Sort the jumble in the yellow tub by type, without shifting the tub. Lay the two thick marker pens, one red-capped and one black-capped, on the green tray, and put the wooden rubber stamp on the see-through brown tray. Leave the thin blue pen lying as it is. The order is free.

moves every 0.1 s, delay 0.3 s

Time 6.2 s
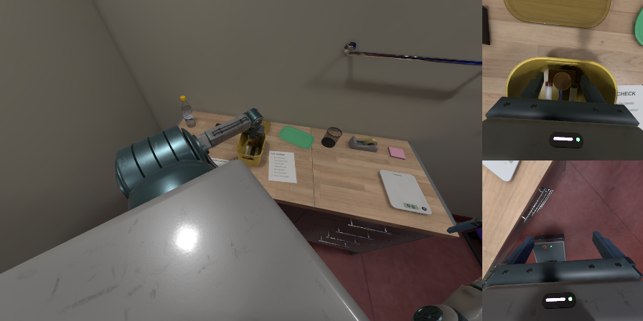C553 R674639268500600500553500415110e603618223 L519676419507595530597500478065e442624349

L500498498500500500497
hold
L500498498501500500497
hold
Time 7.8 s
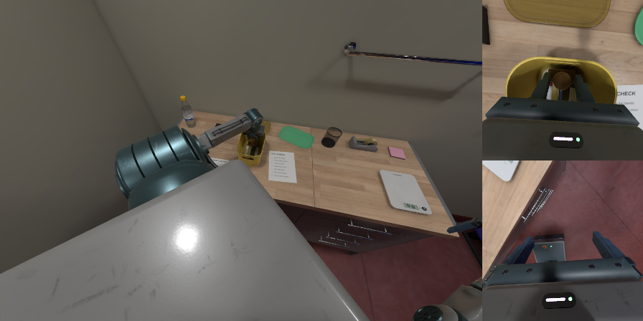C553 R674639268500600500553500415110e603618223 L519676419507595530597500478041e442624349

L500498499501500500497
hold
L500498499500500500497
L500498498500500500500
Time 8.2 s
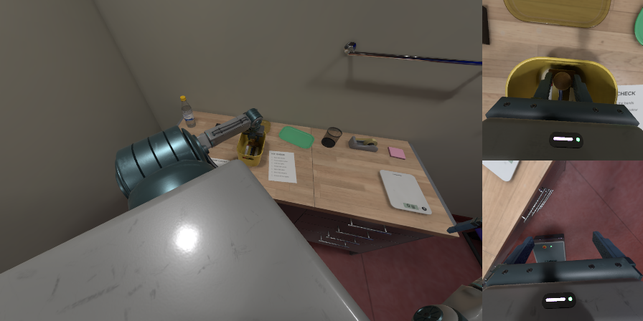C553 R674639268500600500553500415110e603618223 L519676419507595530597499478035e442624349

L500498498500500500497
hold
L499498499500500500497
hold
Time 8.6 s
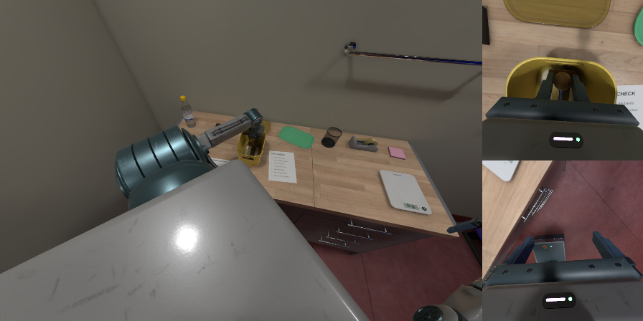C553 R674639268500600500553500415110e603618223 L519676419507595530597500478031e442624349

L499498499500500500497
L500498499500500500497
L500498499500500500497
L500498498500500500497
L499498498500500500497
L499498498501500500497
L499498499501500500497
L499498499500500500497
L500498499500500500497
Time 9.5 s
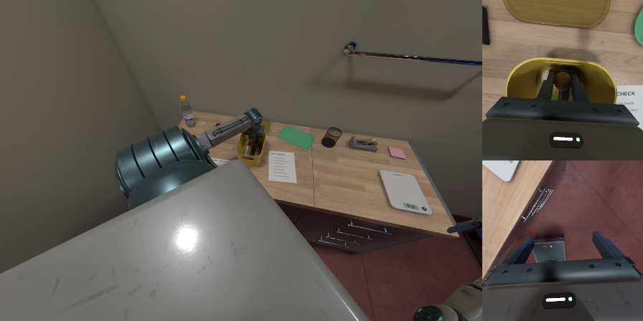C553 R674639268500600500553500415110e603618223 L519676419507595530597500478030e442624349

L500497498500500500497
L500488499500500500497
L500477499500500500497
L499464499500500500497
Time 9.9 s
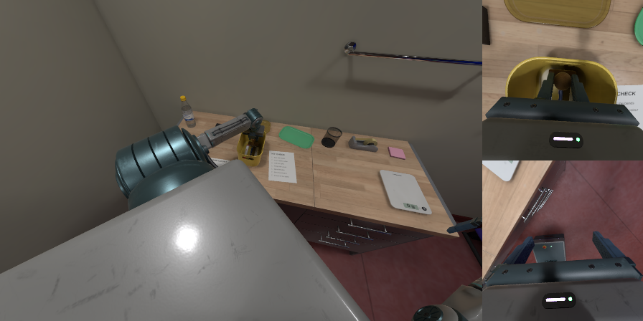C553 R675639268500600500553500415110e603618223 L519676419507595530597500478030e442624349

L499455499500500500497
L499445499500500500497
L500437500500500500497
L500434507500500500497
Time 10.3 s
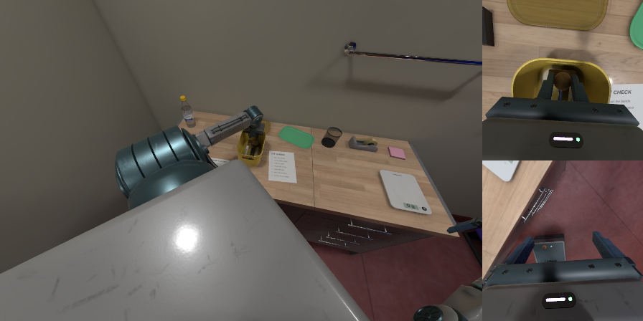C553 R674639268500600500553500415110e603618223 L519672419507595530597500478030e441622351

L501438517500500500497
L503459534500500500497
L505482549500500500497
L506504560500500500497
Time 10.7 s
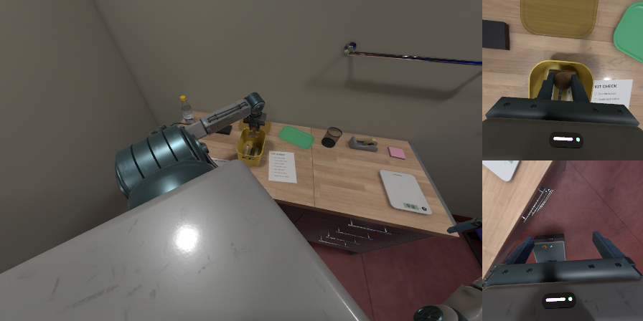C553 R675639268500600500553500415110e603618223 L519654420507595530597500478030e438613358

L507515564
L507521566
L507524565
L506529561
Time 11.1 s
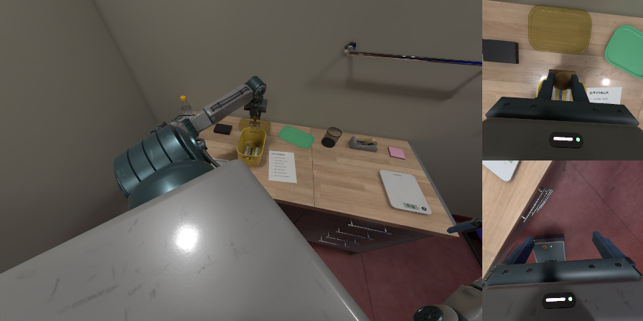C553 R675639268500600500553500415110e603618223 L520645433507595529598500478030e446610363

L506535554
L505545538
L503551523
L502549509501500500497
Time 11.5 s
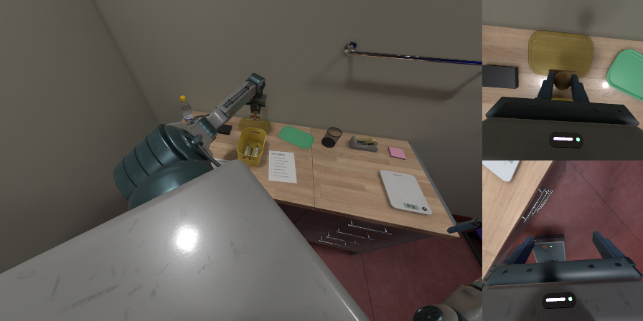C553 R674639268500600500553500415110e603618222 L522653454507595529598499478030e464612365

L500541502501500500497
L499530499
L499521497501500500517
hold
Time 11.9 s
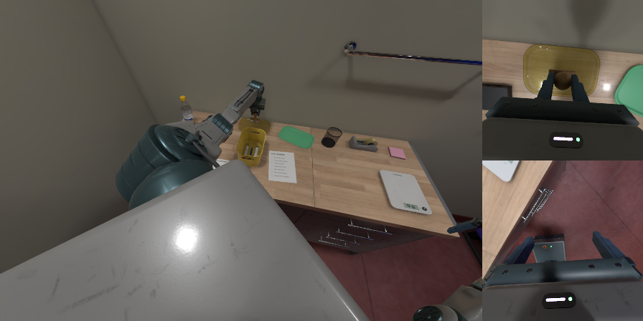C553 R674639267500600500553500415110e603618222 L523667464507595529598499478030e478610367

L500504498
hold
hold
hold
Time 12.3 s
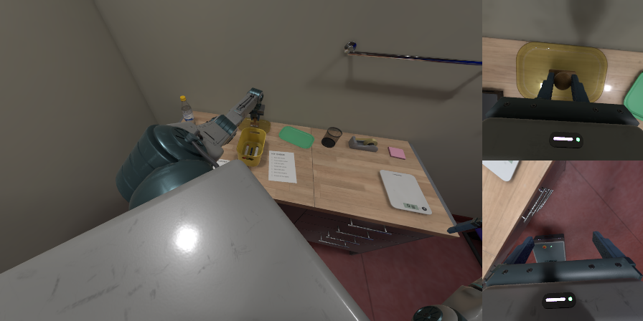C553 R674639267500600500553500415110e603618222 L524676464507595530598499478030e481610366

L499498498
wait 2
L499487498
L499474498500500500497
L499456499500500502500
R499498498 L498445496500500503500
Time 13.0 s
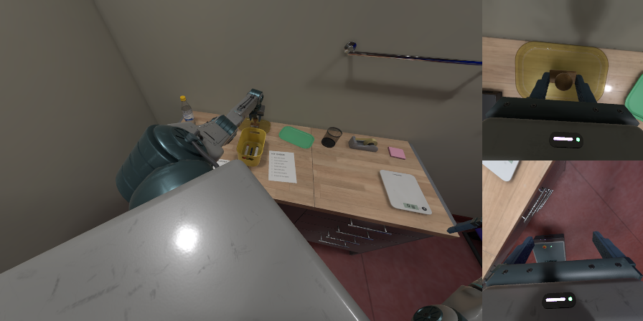C553 R674639268500600500553500415110e603618222 L524676464507595530598500478047e481611366

L495442485500500506497
L491448469500500508500
L487463452501500509497
L484480438501500509500
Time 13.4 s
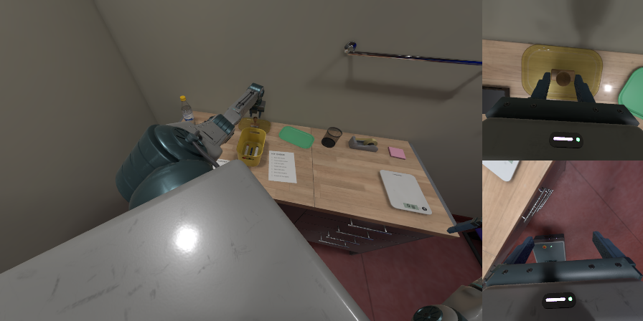C553 R674639267500600500553500415110e603618222 L524667464506595530598501478044e478610367

L482492430500500508497
L481499426500500508500
L481501425499500508497
L482502425500500508500
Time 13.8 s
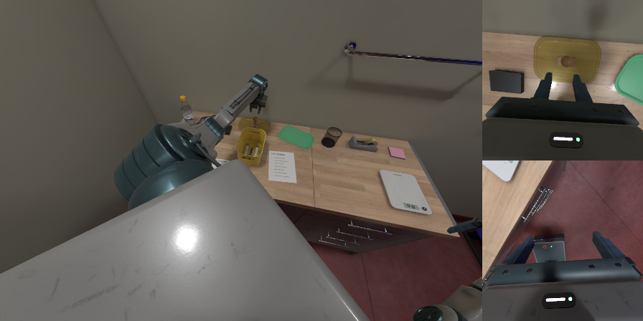C553 R674639267500600500553500415110e603618222 L520654453498595531597509478038e466613365

L482502425500500508497
L482503425500500508500
L482503427499499507496
L483503433499499507500
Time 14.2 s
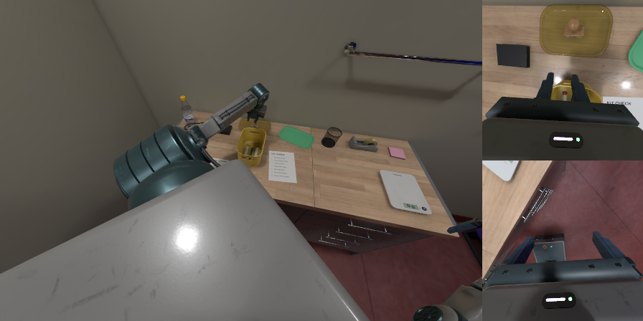C553 R674639268500600500553500415110e603618223 L515654431490594532596518478032e450617359

L486502445499499506500
L489502458
L493501474499500503500
hold
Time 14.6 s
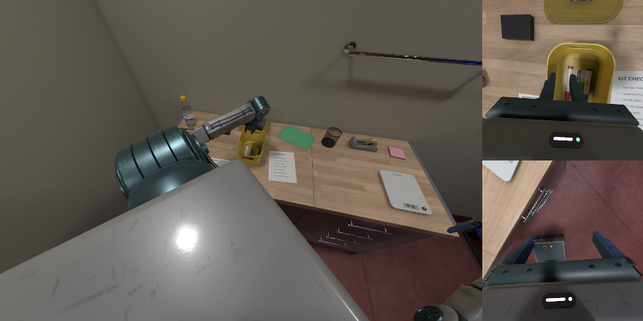C553 R674639268500600500553500415110e603618223 L510655410482593532594525478025e439619353

hold
hold
hold
hold
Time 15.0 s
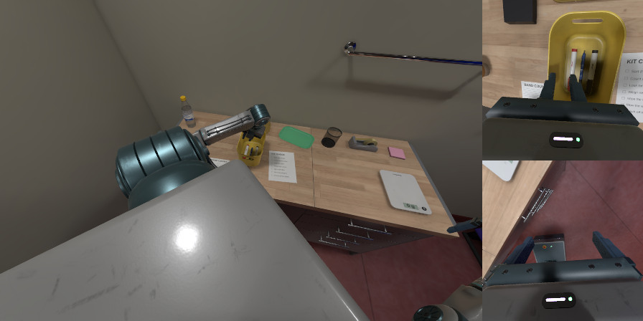C553 R674639268500600500553500415110e603618223 L508655400479592532593529478025e436620350

hold
hold
L500499498
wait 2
L500498499
hold
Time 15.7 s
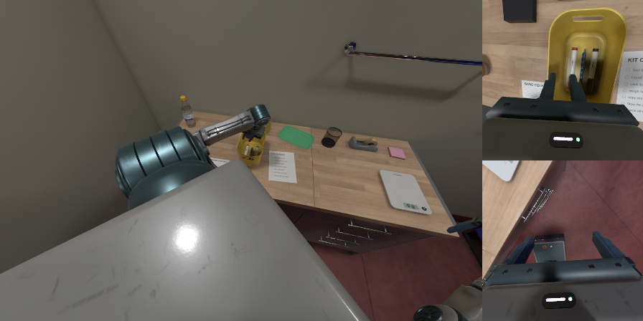C553 R674639268500600500553500415110e603618223 L507656399478593531593529478025e436621350

hold
L500509499
L500520498
L499532498
L499539499501499500500
L499542499
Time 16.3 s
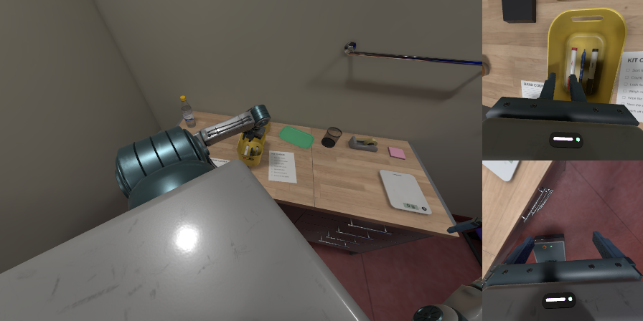C553 R674639268500600500553500415110e603618223 L508657399478593531593529478025e436621350

L499543499
L499540499
L500536498
L500530498
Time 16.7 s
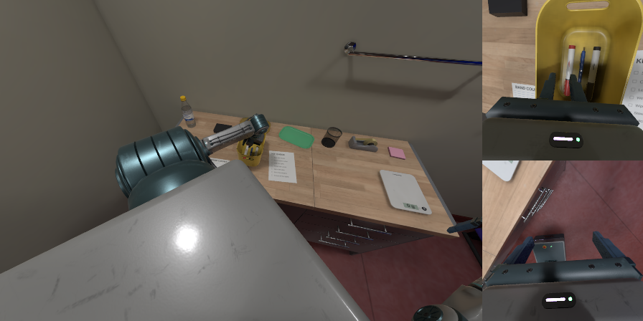C553 R674639268500600500553500415110e603618223 L508669399478592531593529479025e438627344

L500525498
L499520499
L500515499
L499510499
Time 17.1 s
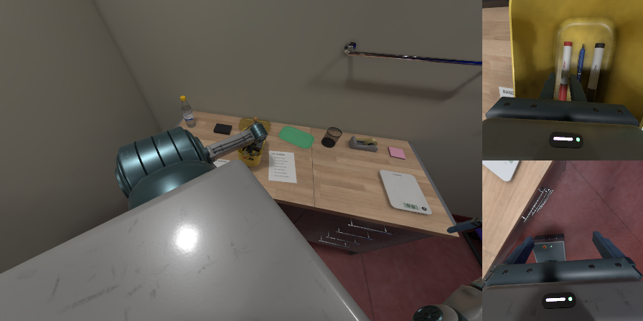C553 R674639268500600500553500415110e603618223 L508681399478592531593529479025e440633338

hold
hold
L500499498500500500497
hold
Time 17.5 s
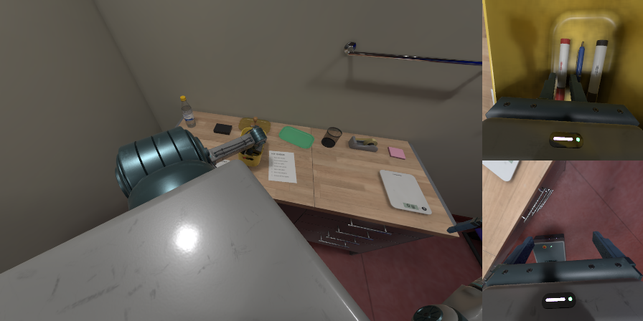C553 R674639268500600500553500415110e603618223 L508686399478592531593529479025e442635336

hold
hold
hold
L499498499500500500497
hold
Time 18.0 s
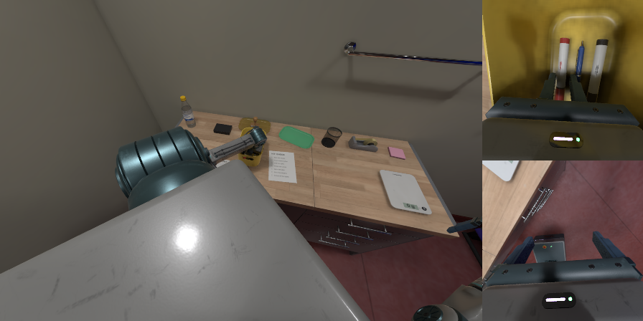C553 R674639268500600500553500415110e603618223 L508686399478592531593529479023e442635335

L499498499500500500497
hold
L500498499500500500497
hold
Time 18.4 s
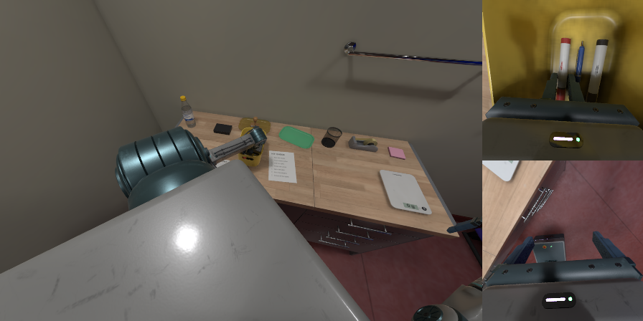C553 R674639268500600500553500415110e603618223 L508686399478592531593529479016e442635335

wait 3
L499487499
L499475499
L499460499
L499449499
L499438498
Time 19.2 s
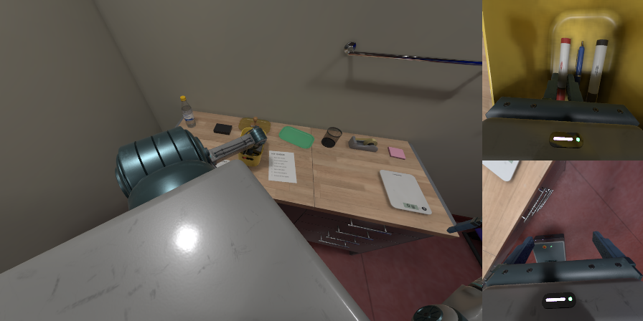C553 R674639268500600500553500415110e603618223 L508686399478592531593529479016e442635336

L501430499501501500500
L509429503501505500500
L519434509501509500500
L533453516501516501500
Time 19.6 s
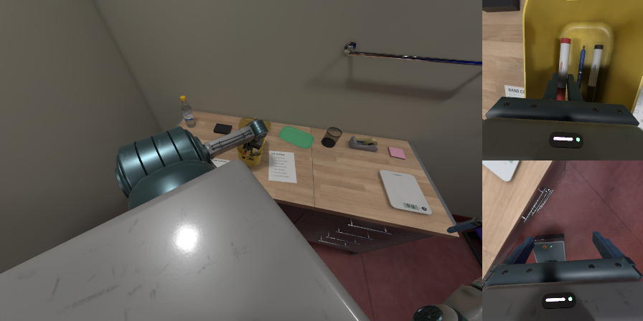C553 R674639268500600500553500415110e603618223 L507672399478592531593529479016e438629342

L545474522502521502500
L553492525502524502500
L556500527503526502500
L557503527504527501500
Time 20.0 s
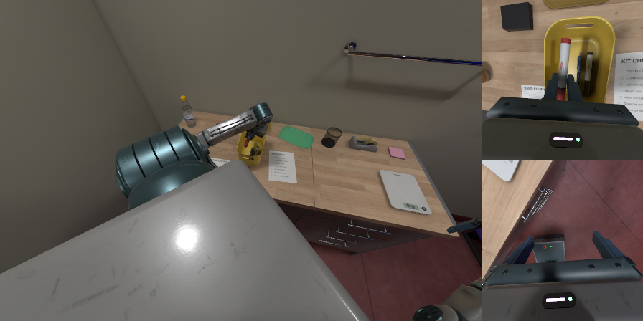C553 R675639268500600500553500415110e604618223 L512652402481592534591529472016e441623351

L557504527504527501500
L557505527504527501500
L557505527504527501500
L558505527504528501500
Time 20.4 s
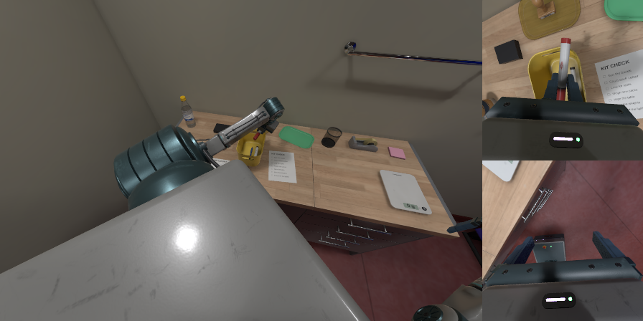C553 R674639268500600500553500415110e603618223 L528651410489591540581532450016e458630348

L558505526504528501500
L558505526504528501500
L558506526504527501500
L558505526504527501500
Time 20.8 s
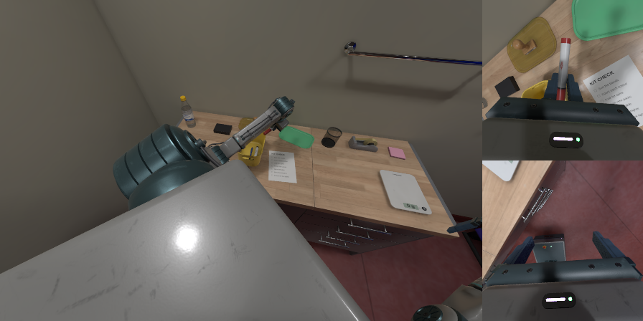C553 R674639268500600500553500415110e603618223 L546653419500590544563534430016e474633347

L558505526503527501500
L557506524503527501500
L554508523503527501500
L550513521504527501500
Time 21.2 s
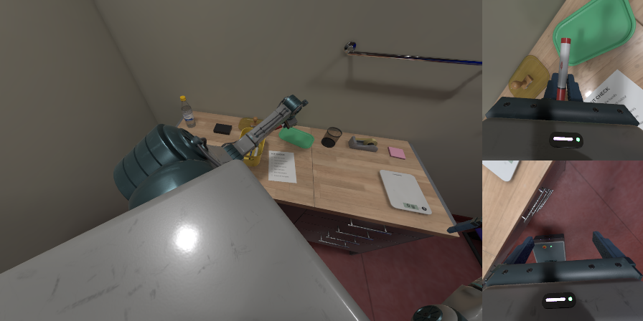C553 R674639268500600500553500415110e603618223 L563655428511588545540538416016e489630347

L545517519504527501500
L537525514504527501500
L529533510504527501500
L518543505503527501500
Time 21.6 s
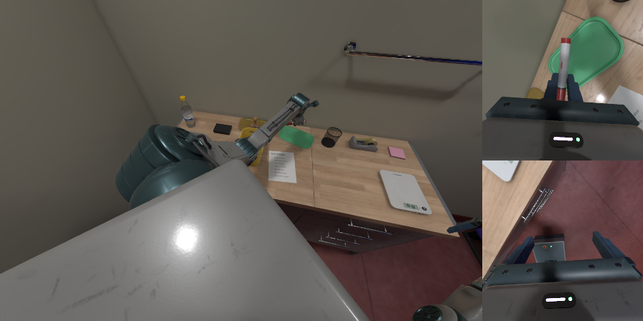C553 R674639268500600500553500415110e603618223 L580658435523588543514540410016e503623349

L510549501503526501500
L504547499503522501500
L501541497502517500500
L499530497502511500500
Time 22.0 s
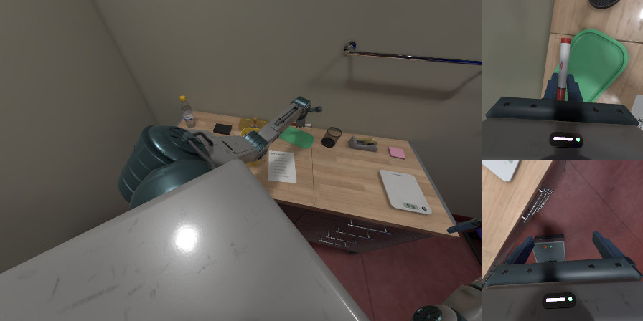C553 R674639268500600500553500415110e603618223 L591667440533587537487543411016e512617351

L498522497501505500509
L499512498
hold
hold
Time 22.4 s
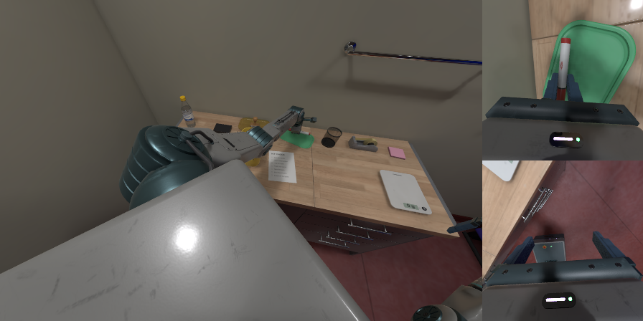C553 R674639268500600500553500415110e603618222 L593681440540586532469545416016e515613353

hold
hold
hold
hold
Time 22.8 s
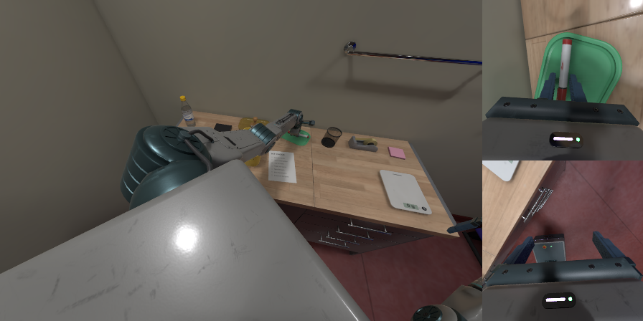C553 R674639268500600500553500415110e603618223 L593685440540586532468546417025e517610354

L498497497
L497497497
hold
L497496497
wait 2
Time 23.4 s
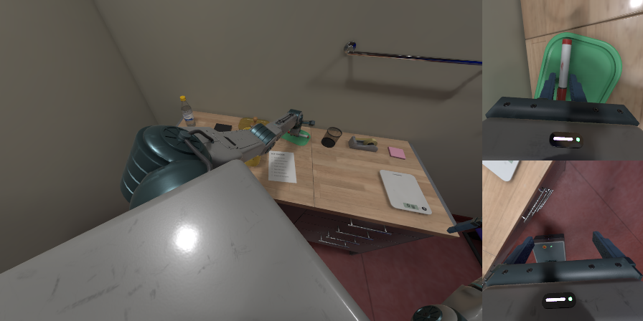C553 R674639268500600500553500415110e603618223 L593685440540586531468545417025e517611353

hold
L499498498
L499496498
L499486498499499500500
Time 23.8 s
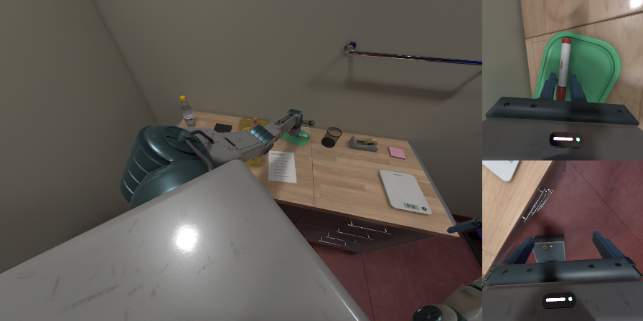C553 R674639268500600500553500415110e603618223 L592685440540586532468546417025e516612353

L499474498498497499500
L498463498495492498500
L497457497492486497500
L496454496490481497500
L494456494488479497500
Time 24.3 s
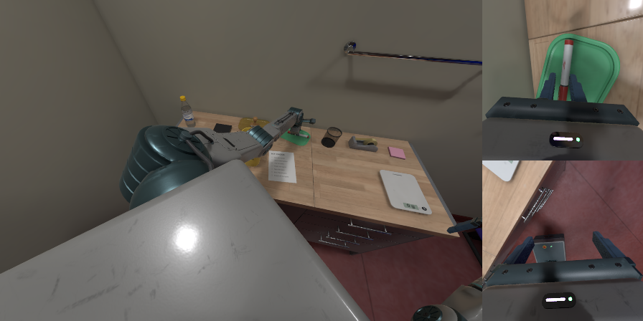C553 R674639268500600500553500415110e603618223 L592681440540586531469545416025e515613353

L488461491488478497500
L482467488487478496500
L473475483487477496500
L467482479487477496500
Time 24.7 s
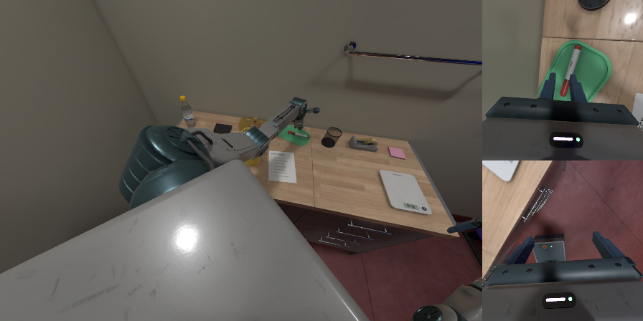C553 R674639268500600500553500415110e603618223 L591668439537588529487536408025e512614353

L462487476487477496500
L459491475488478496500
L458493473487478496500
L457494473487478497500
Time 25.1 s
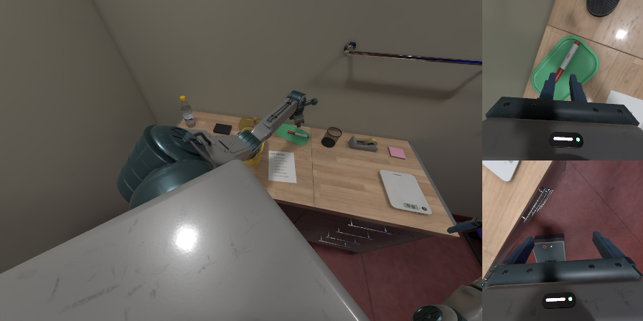C553 R674639268500600500553500415110e603618223 L583661434534590526512523403025e505619353

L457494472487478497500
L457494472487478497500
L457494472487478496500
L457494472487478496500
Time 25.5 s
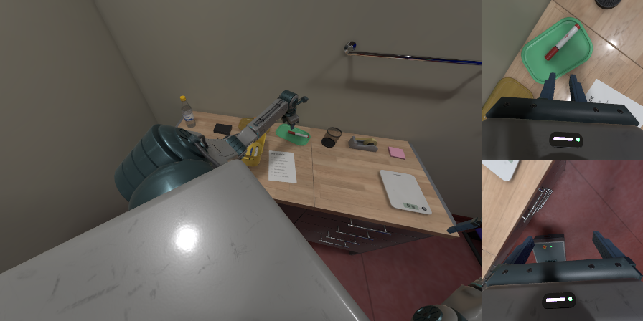C553 R674639268500600500553500415110e603618223 L571659427532592522536509407025e491625353

L457493472487478496500
L457493472487478496500
L458493473487478496500
L458494473487477496500
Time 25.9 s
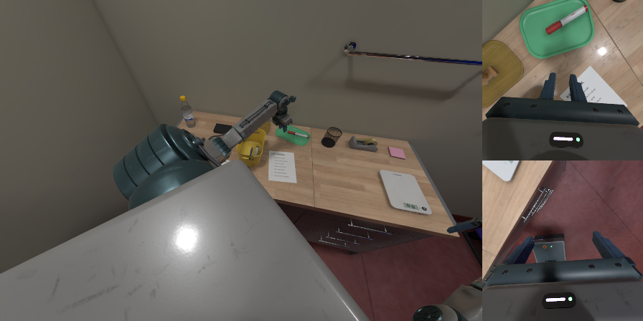C553 R674639268500600500553500415110e603618223 L558657419531594517557496418025e475627353

L458495473487477496500
L457496473487477496500
L457497473487478496500
L458498473487478496500
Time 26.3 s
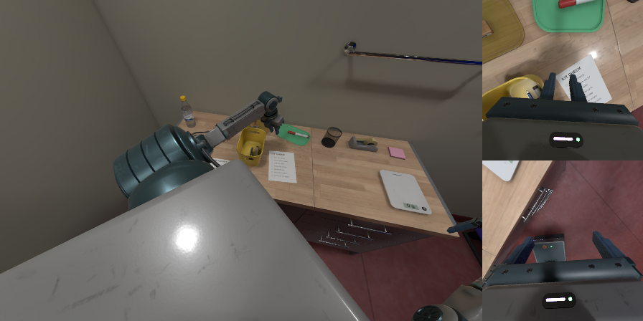C553 R674639268500600500553500415110e603618223 L545655411532594512574483435025e457624354

L460499473487479496500
L462500475488480496500
L469500479490484497500
L477500484492488498500
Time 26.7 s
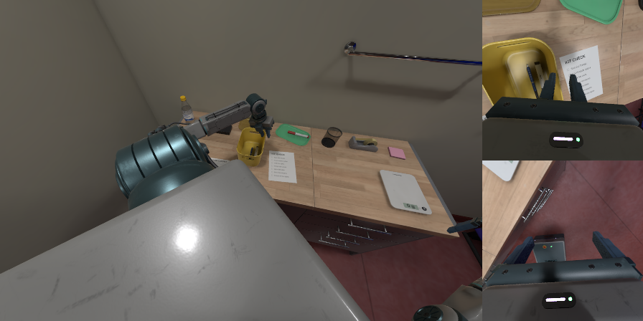C553 R674639268500600500553500415110e603618223 L532655403533594507586473458025e436614356

L486499489
L493499494497496499500
hold
hold
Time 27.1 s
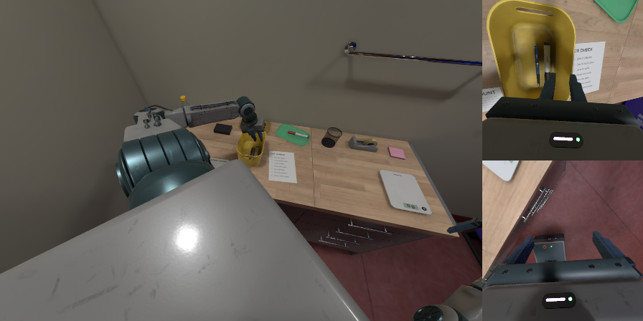C553 R675639268500600500553500415110e604618223 L523656397535594503591467476025e421597360

hold
hold
hold
hold
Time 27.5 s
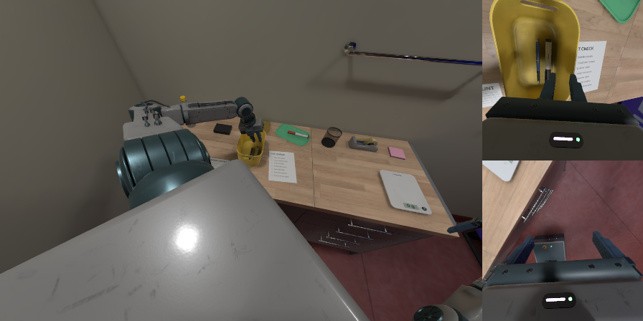C553 R675639268500600500553500415110e603618223 L522656396536593502591466479025e419592360

hold
L500499499
hold
hold
L499498499
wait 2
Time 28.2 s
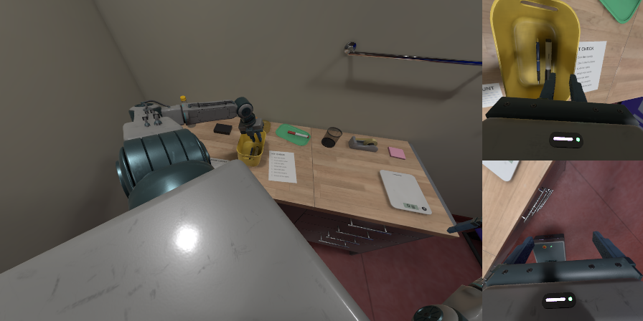C553 R675639268500600500553500415110e603618223 L522656396536593502591466479025e419593360

L499509498
L499520499
L500532499
L500539499500501500500
L500542499
L499543499
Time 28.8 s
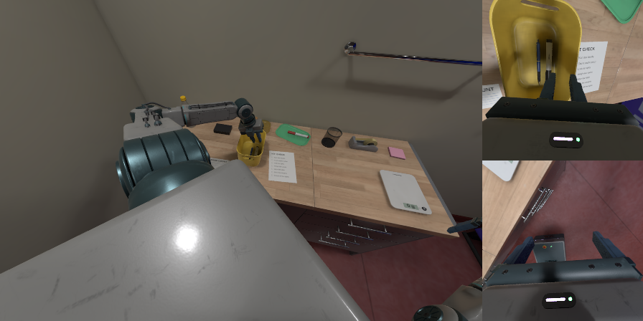C553 R675639268500600500553500415110e603618223 L522658397536593502591466479025e420595359

L500540498
L499536498
L499530498
L499525498
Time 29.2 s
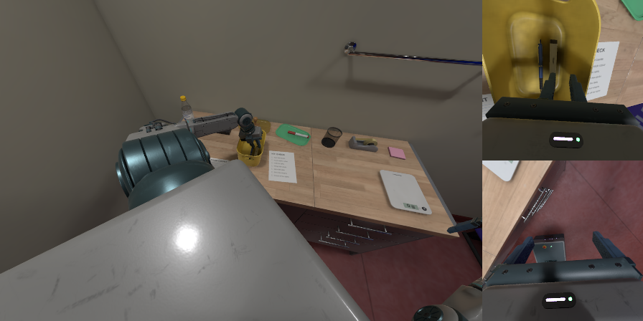C553 R675639268500600500553500415110e603618223 L522671397536593502591465478025e423609353

L500520499
L500516499
hold
hold
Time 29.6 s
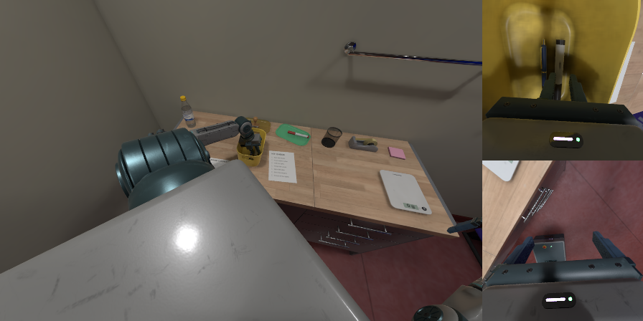C553 R675639268500600500553500415110e603618223 L522682397536593502591466478025e426617347

hold
L499499499500500500497
hold
hold
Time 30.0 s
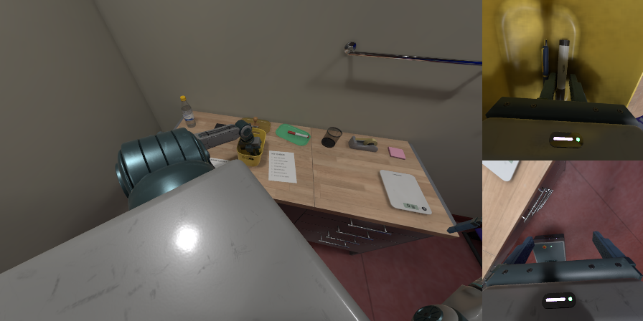C553 R674639268500600500553500415110e603618223 L522686397536593502591466478025e428620345

hold
L500498498500500500497
hold
L500498498501500500497
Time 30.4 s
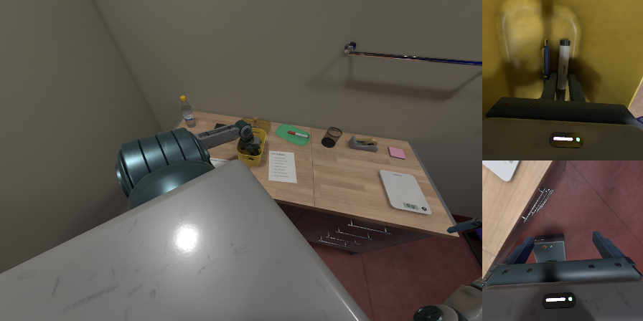C553 R675639268500600500553500415110e603618223 L522686397536593502591466478022e428621345

hold
L500498499500500500497
L499499499500500500500
hold
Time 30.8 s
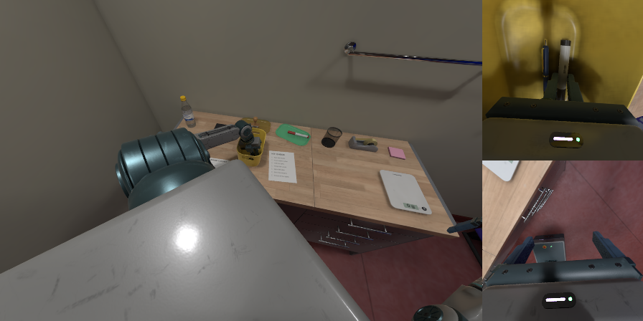C553 R675639268500600500553500415110e603618223 L522686397536593502591466478016e428621345

hold
L499487499
L500475499
L500460499
L500449499
